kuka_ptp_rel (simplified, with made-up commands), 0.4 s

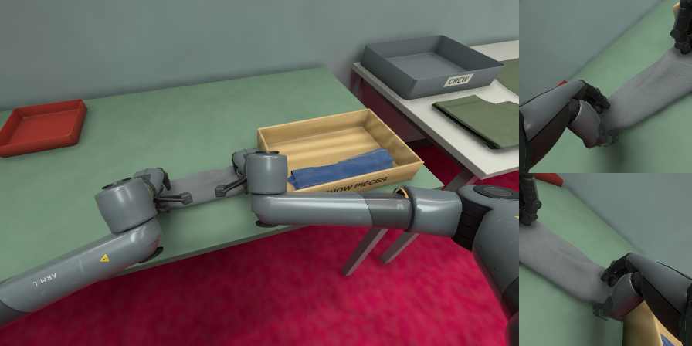R joints 55 40 -76 114 16 -70 79, 544 43 36, 16 6 -99, 94 28 17, 46, tips 17 15 123, 26 78 125, 6 78 124, -15 78 121. L joints 6 64 -38 137 5 -80 82, 483 240 38, 16 4 -99, -94 -31 -17, 46, tips 17 -16 124, 26 -78 125, 6 -78 124, -15 -78 121. Torso joints 584. Base. Head 0 49. Camera 128 0 536, 66 0 -75, 0 -100 0

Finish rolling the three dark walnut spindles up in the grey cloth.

R: PTP_REL {A1 -0.45, A2 -0.20, A3 -0.33, A4 -0.38, A5 -0.69, A6 0.34, A7 0.20}
R: GRIP(46.2)
L: PTP_REL {A1 -0.23, A2 -0.30, A3 -0.46, A4 -0.56, A5 -0.72, A6 0.51, A7 0.15}
L: GRIP(45.4)
